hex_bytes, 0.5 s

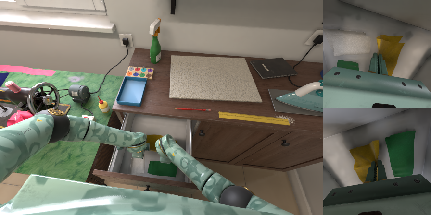R 27 765 228, 3 99 17, -14 17 -98, 6. L -102 768 253, 1 98 20, 13 -20 97, 2. Base. Head 8 56. Camera 1389, 0 83 56, 100 0 0

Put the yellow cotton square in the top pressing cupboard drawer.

80087384C7D480681BEF480178F8448427F1800FD8800800800800800
